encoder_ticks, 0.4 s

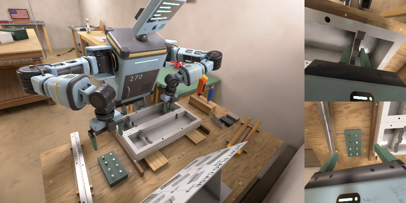R joints 120 71 -98 112 -87 90 -149, 436 -381 158, 1 0 -100, -17 99 0, 110. L joints 117 24 -112 131 81 -71 108, 302 76 58, 0 0 -100, 0 100 0, 28. Torso joints 457. Base. Camera 887 -519 643, -66 52 -54, 59 81 6
3419,2856,928,3318,1061,3068,347,110,3375,2319,771,3539,2975,1237,3273,28,457,0,0,2048

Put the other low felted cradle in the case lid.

3419,2856,928,3318,1061,3068,347,110,3384,2321,779,3544,2985,1232,3275,28,457,0,0,2048
